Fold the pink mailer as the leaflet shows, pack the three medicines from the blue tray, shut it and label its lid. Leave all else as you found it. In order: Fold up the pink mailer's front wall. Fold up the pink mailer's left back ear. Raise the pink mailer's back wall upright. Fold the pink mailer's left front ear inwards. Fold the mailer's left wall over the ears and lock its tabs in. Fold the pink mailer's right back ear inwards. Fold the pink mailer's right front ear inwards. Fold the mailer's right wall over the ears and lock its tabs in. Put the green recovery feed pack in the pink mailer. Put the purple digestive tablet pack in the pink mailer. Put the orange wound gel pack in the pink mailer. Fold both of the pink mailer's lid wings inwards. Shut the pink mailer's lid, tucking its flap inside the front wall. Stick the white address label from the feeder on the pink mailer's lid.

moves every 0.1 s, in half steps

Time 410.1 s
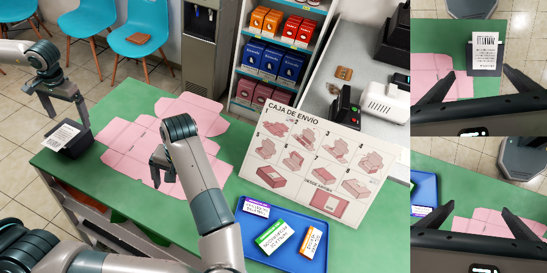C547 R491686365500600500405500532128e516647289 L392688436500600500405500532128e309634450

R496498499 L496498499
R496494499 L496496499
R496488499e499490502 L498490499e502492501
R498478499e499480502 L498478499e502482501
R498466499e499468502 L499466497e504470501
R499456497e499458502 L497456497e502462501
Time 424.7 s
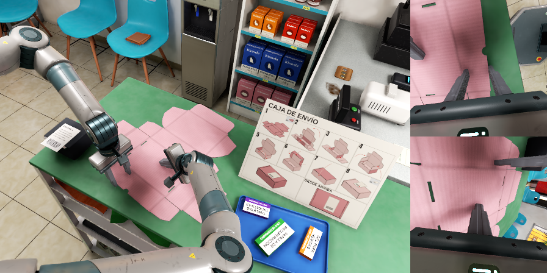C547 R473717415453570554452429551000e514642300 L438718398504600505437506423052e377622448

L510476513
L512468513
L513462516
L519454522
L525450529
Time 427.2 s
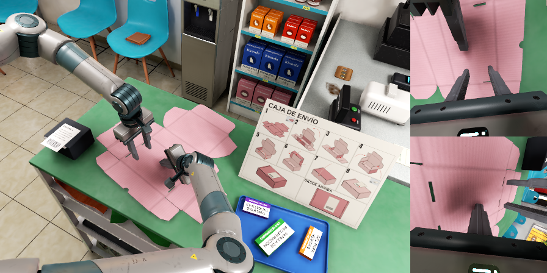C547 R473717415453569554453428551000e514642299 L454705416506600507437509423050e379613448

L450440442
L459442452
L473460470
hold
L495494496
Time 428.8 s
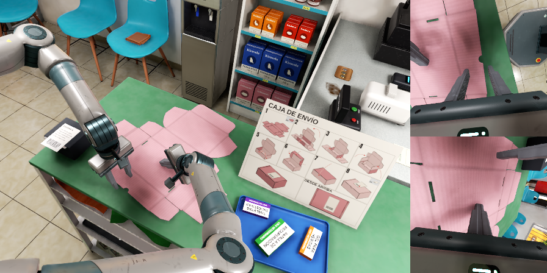C547 R473717415453569554453428551000e515642299 L441715392505600506435507424050e382620446

L504524506
L502518505
L502514505
L507508509
L511506515
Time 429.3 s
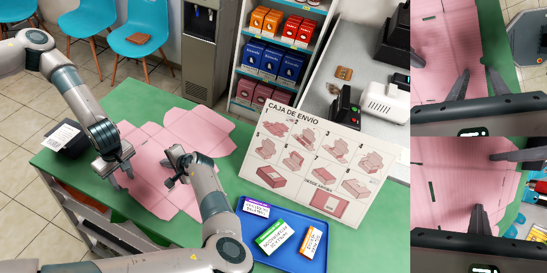C547 R473717415453570554452428551000e514642299 L442718393505600505435507424050e382622445

L516506519
L517504522
L514502518503500497500
L509500514
L510496513
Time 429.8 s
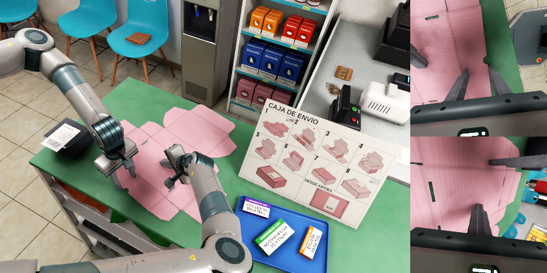C547 R473717415453570554452428551000e514642299 L443718395504600504435506424052e382622445

L508492512
L508484512
L509476514
L511468515e500474504
L514462518e500466506
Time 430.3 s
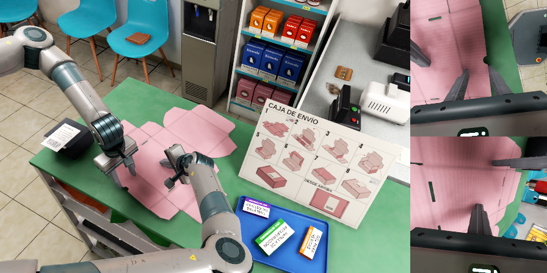C547 R473717415453569554452428551000e514642299 L443715395504600504435506424052e382620446

L518456524
L524452531
L529452541
L533454554
L532464566
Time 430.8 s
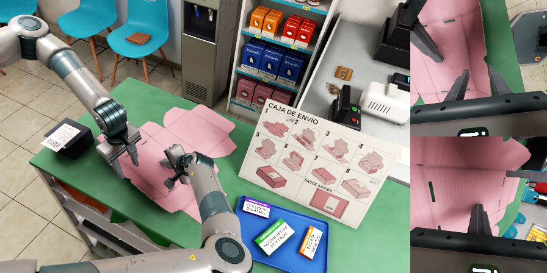C547 R473717415453569554452428551000e514642299 L447705399504600504435505424052e381613447

L532476579
L530488578
L530498578
L530514572
L529528563
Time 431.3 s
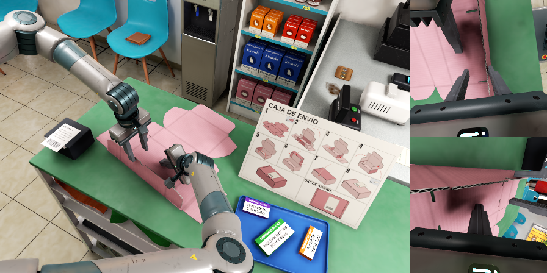C547 R473717415453569554453428551000e514642299 L454703415505600505436507424050e379611449

L528540549
L522548537
L517548524
L509546516
R492532488 L506542513
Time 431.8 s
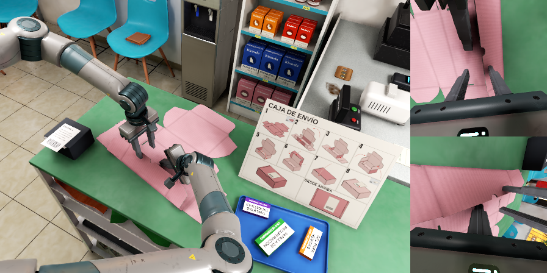C547 R473717415453570555452428551000e514642299 L458709421504600505435506424050e380615447

hold
hold
L499526504
L488500491
L477470476e487472510
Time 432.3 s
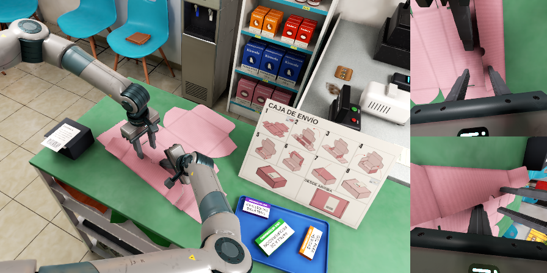C547 R473717415453570554452428551000e514642299 L458710422504600505435506424050e380616447

L459450456
L447438443
L448438441
L457440451
L473456470
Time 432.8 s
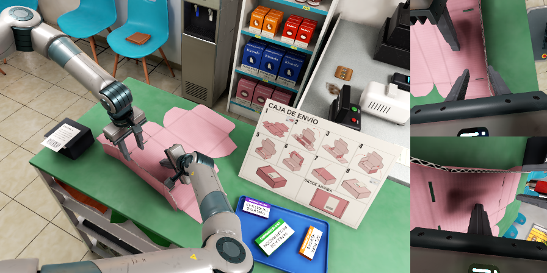C547 R473717415453570554453428551000e514642299 L449699411505600506435508424050e376608450

hold
hold
hold
L498500499
hold
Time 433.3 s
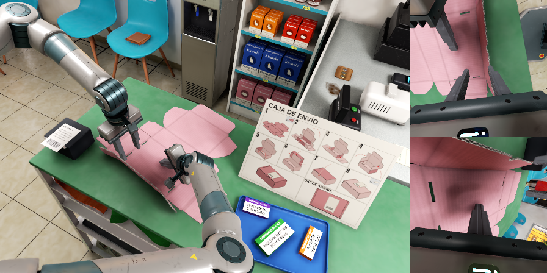C547 R473717415453570554453428551000e514642299 L447696409505600506435508424050e376606450

L499500504500504500500
L504502529500526500500
L508504557500550500500
L511506577500568500500
L510508585500574500500
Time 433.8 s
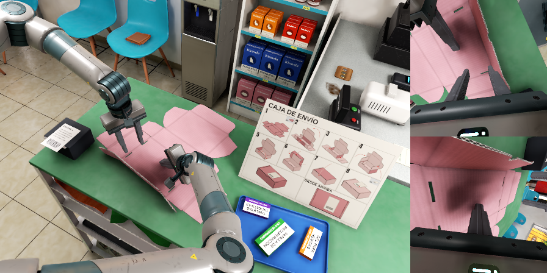C547 R473717415453570554453428551000e514642299 L449697419506600504416508446050e372606452

L510508585500576500500
L510508585500576500500e475500510
L512506586500576500500e480500507
L512506586500576500500e485504505
L510508585500578500500e490510503
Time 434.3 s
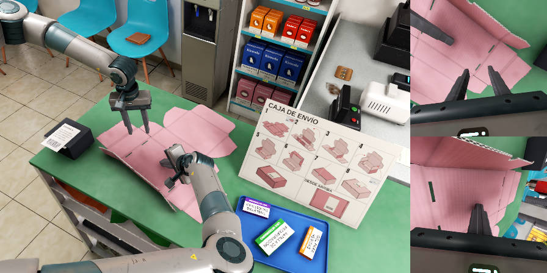C547 R473717415453570554453428551000e515642299 L451698437507600499400507500050e367606454

L510508583502578501500
L510508585503578499500
L510510583503576499500
L508520578500570500500
L504534568500562500500
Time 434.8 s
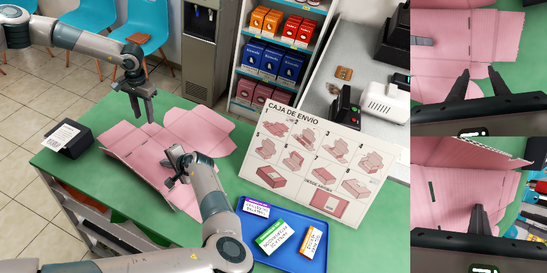C547 R473717415453570554453428551000e515642299 L453700454506600496413507549050e367610454

L496568550502540501500
L490594532503520499500
L492584516
L495556507
L500530500
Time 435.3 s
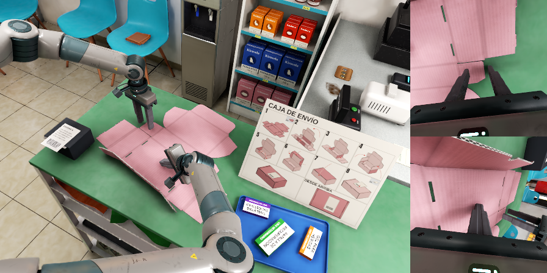C547 R473717415453570554453428551000e515642299 L452716461506600495424507564050e369619452

L501522496
L507514492500500500500
L510506491
L515504489
L517502485
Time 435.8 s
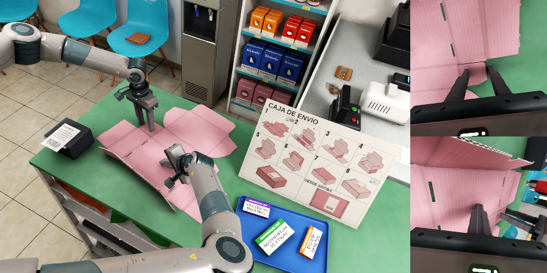C547 R473717415453570554452428551000e515642299 L453718460505600496424506564051e371621451

L514498486
L511494489
L507486492
L507476492
L511466489
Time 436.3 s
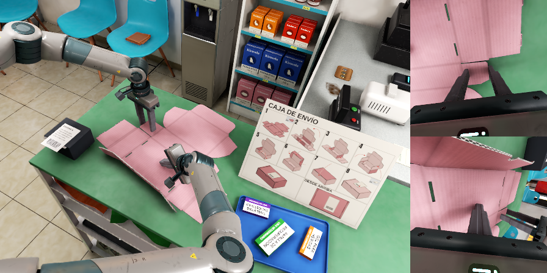C547 R473717415453570554452428551000e515642299 L454716459505600496424506564051e372620451

L514460486
L520454482
L527450476
L536452469
L543456461
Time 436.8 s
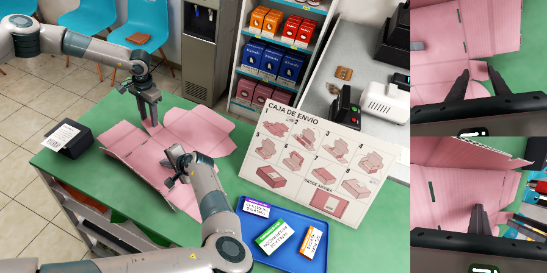C547 R473717415453570554452428551000e515642299 L458706456504600497423505564051e373615451

L552466454e546482481
L558478450
L562496447
L562514447
L557532452
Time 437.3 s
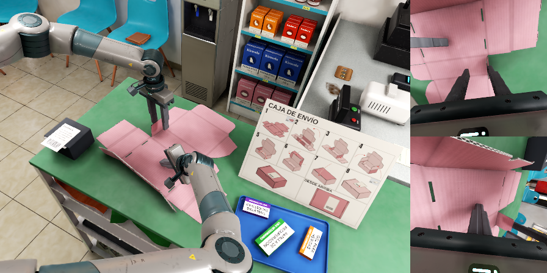C547 R473717415453570554452428551000e514642299 L470700446505600496423506564049e384611446

L548548459
L535560471
L520568482
L514566486
L513552488
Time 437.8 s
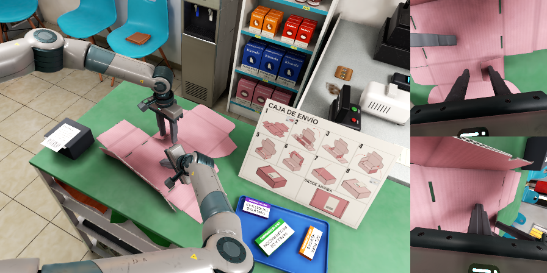C547 R473717415453570554453428551000e515642299 L477713440505600495424507564050e392619439

L507536492
hold
L500506500
L497496503
L485466511
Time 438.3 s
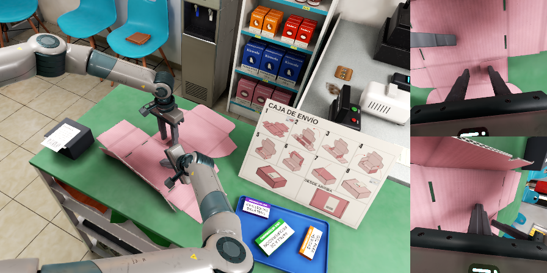C547 R473717415453570554453428551000e514642299 L478716439505600496424507564050e393622438

L469432524
L452418541
L437428551
L431438555
L437444553
